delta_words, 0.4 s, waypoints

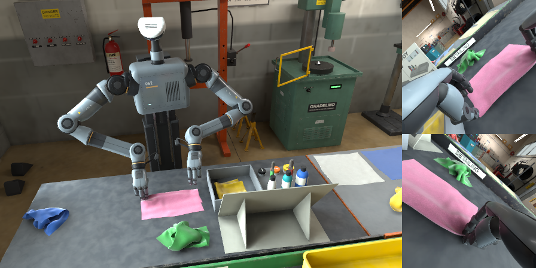R -300 944 1054, 0 100 -5, 13 -5 -99, 0, tips 15 36 125, 24 50 125, 6 50 125, -14 43 57. L -71 888 1104, 1 99 -11, -3 11 99, 35, tips 17 -21 124, 26 -73 124, 6 -73 125, -13 -40 67. Base. Camera 1782, -2 50 87, 100 4 0

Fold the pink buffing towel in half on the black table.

R left 1 down 2 tipaway 0 open 1t505533486i499485493m500486492r500500500 L left 5 down 25 near 5 tipaway 3 ccw 4 close 17t501485497i500507499m500508498r500500498 B500500500
